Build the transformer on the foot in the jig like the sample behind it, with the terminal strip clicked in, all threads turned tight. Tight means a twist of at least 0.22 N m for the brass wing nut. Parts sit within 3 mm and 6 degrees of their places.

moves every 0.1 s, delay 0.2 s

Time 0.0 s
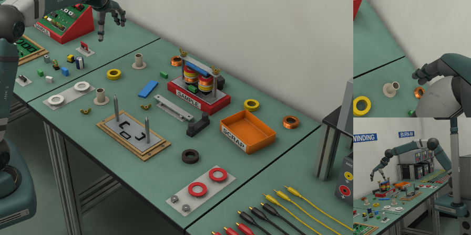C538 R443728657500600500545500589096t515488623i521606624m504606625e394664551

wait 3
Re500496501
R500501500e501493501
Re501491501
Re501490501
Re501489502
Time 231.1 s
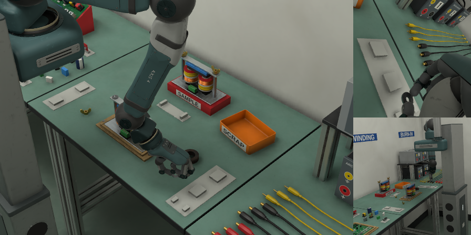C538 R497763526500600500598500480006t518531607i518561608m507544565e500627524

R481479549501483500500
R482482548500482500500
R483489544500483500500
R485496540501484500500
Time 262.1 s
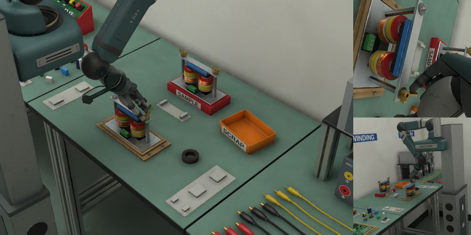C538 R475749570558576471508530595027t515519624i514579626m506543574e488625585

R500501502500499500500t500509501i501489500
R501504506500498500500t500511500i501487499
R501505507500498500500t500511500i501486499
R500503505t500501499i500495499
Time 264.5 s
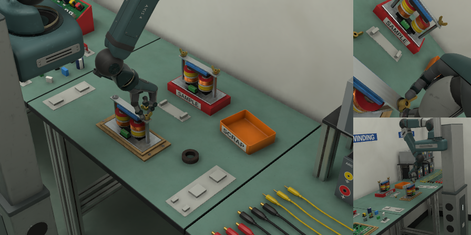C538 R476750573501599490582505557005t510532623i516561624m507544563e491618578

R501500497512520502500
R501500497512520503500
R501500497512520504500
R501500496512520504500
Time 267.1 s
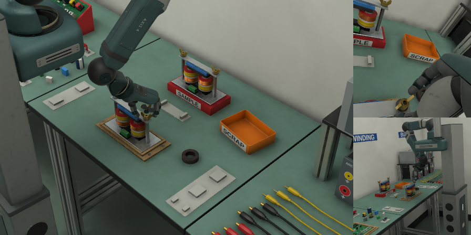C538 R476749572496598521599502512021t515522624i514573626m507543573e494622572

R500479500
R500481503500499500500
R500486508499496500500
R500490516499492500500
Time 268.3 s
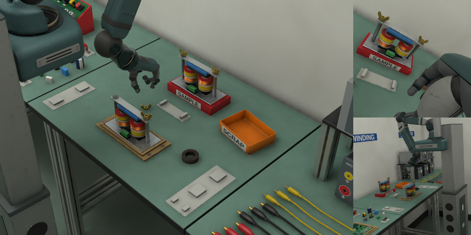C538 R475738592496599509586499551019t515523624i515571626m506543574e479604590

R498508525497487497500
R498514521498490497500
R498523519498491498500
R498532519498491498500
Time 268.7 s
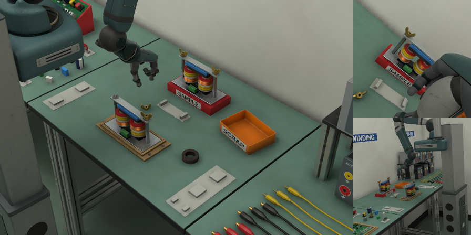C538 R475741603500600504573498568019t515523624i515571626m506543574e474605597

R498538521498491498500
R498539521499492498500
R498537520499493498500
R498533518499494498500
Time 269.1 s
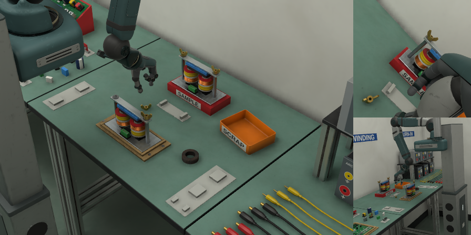C538 R474755612503600500563498578019t515523624i515571626m506543574e471619604

R499529516500495498500
R499522512500496499500
R499511505
hold
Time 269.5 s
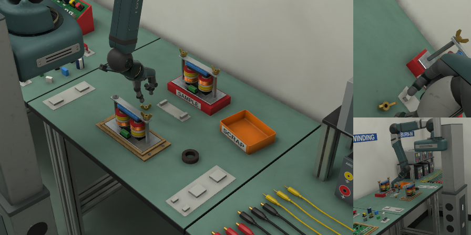C538 R473769619506600500556497583019t515523624i515571626m506543574e468631607

hold
hold
R499507501501502501500t500505500i500493500
R498515501502503502500
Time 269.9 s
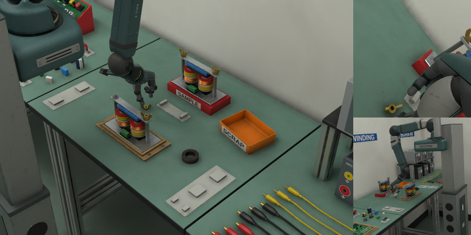C538 R473771620506600500555497583019t515523624i515571626m506543574e468632607

R498518500t500505500
R500517499501502501500t500501500i500496499
R501510499502506503500t500502500i500499500
R501503499505511506500
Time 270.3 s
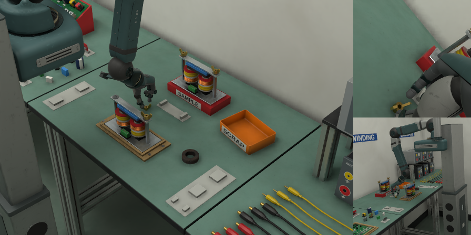C538 R472777620504600501558497582011t515528624i515565626m506543574e467639607

R501501498508517509500i500501500
R501501497511521510500
R502500497514522510500
R501500496514521509500
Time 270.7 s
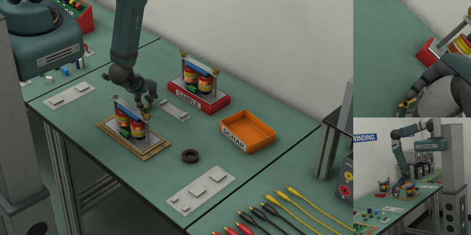C538 R472779620494599511573497569010t515529625i515564626m506544574e468642605

R500501496512517508500
R501501498509512505500
R501500499504504502500
R500500500498497499500
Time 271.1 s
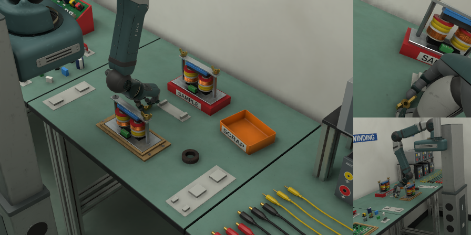C538 R473779619487593533590497544010t515529624i515564625m506544574e469646603

R500499501493492497500
R500499502492489495500
R500500501494492497500
R500500500498497499500
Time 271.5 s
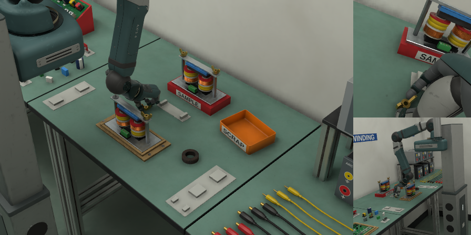C538 R473778619488596527587497550010t515529624i515564625m506544574e469644604

hold
hold
R500492500t500499500i500501500
R500485500
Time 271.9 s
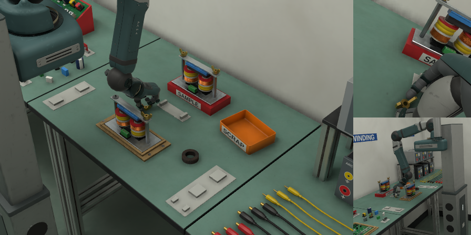C538 R473778619489597523584497554010t515529624i515564625m506544574e469643604

R501486501499498499500
R501491501497496498500
R502496500495493496500
R503498501494490494500
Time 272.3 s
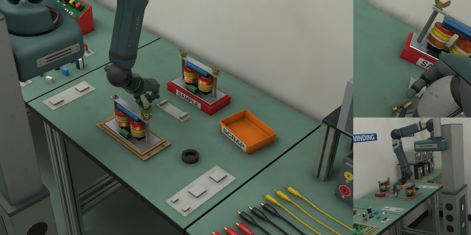C538 R473774620489597522583497556011t515529624i515565625m506544574e470638605

R503499501493488493500
R503500501492487493500
R503500501492487494500
R503500502493488494500
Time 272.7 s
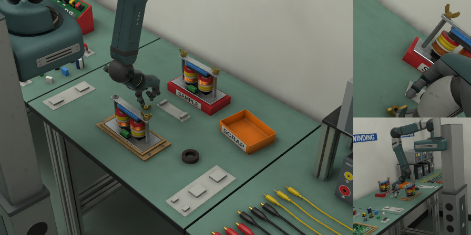C538 R474773619496599511573495568011t515528624i515565625m506544574e470636605

R502503501495491496500
R501506500497495497500
R500510500
R500513500
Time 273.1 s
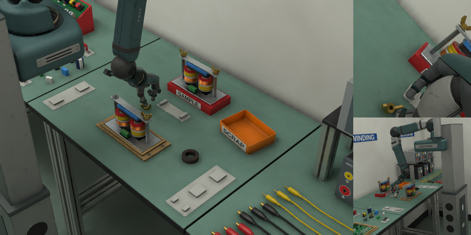C538 R476774619502600502562497579011t515528624i515565625m506544574e469636605

R500510500
R500503500500500500500
R500500499
hold
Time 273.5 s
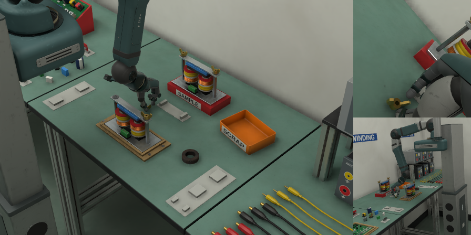C538 R476778620503600502561497579011t515528624i515565625m506544574e469639605

Rt500506500i500495500
hold
Ri500495500
Rt500505500i501494500
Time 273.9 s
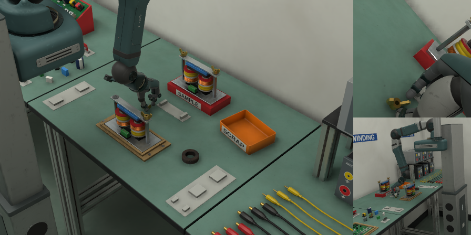C538 R476778619503600502561497579006t515532625i515562626m506544574e469639605

Rt500505500i501495500
Rt500505500i501494500
Rt500505500i501494500
Rt500505500i501494500
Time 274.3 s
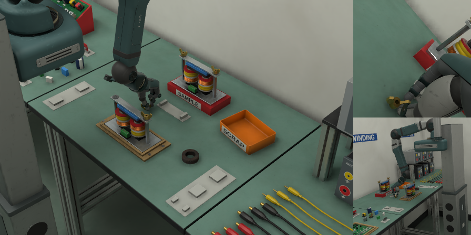C538 R476778619503600502561497579000t515537625i516556626m506544574e469639605

Rt500503499i500496499
Rt501508497i501492497m500500498
Rt501513495i502488495m500500497
Ri502487494m500500497
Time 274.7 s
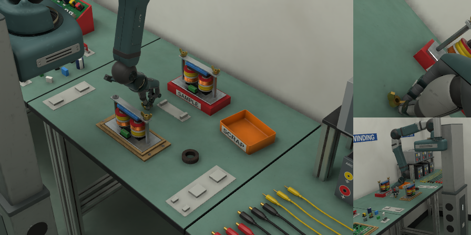C538 R476778619503600502561497579000t515539625i516554626m506544574e469639605

Rt501514495i502486495m500500497
Rm500500497
Rm500500497
Rm500500497
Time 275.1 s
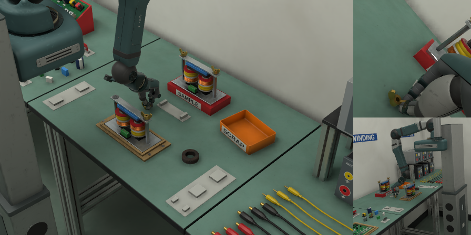C538 R476778619503600502561497579000t515540624i516553626m506544570e469639605

hold
Rt501510496i502490496m500500498
Rt500504499i500496499m500500501
Rt500499500i500501500
Rt500497500i500503500
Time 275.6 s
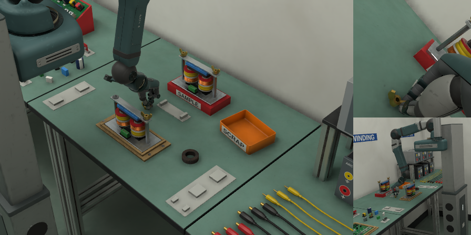C538 R476778619503600502561497579000t515540624i516553626m506544567e469639605

Rt500495500i499505500
Rt500488499i498515498m500500503
Rt500488499i498518497m500500504
Rt500493500i499511498m500500505
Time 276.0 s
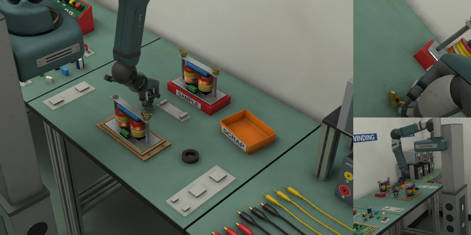C538 R476778619503600502561497579000t515535625i516554626m506544568e469639605

Rt500499500i500503500m500500502
Rm500500502
Rt500502500
hold
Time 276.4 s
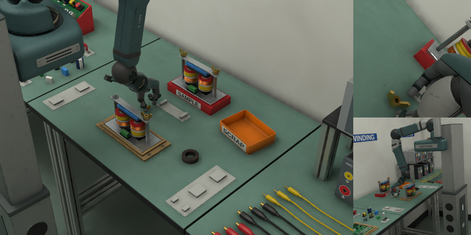C538 R476778619503600502561497579014t515527624i515568625m506544573e469639605

hold
hold
R500500500502503502500
R500500499504507503500
R501500498506511505500
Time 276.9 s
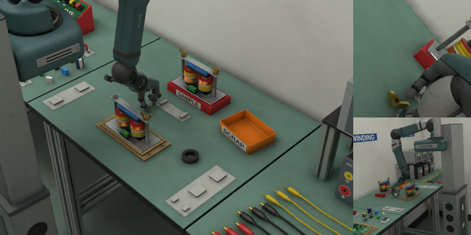C538 R476778619502600503562497578011t515528624i515566625m506544574e469639605

R501500498508513506500
R501500498509514507500
R500500498509515507500
R501500498509515507500
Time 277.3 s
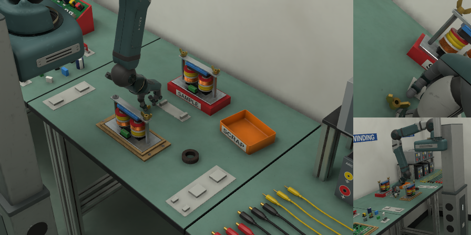C538 R476778619495599513576495565011t515528624i515566625m506544574e470641604

R500501497508513507500
R500501498507511505500
R500500498505508504500
R501500499503504502500
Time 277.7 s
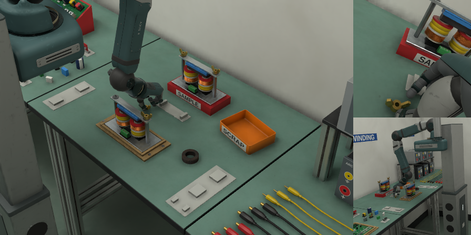C538 R475778619489596527587497549011t515528624i515566625m506544574e471644603

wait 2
R500500500500500500500
Rt500504500i500496500
hold
Rt500504500i500495500
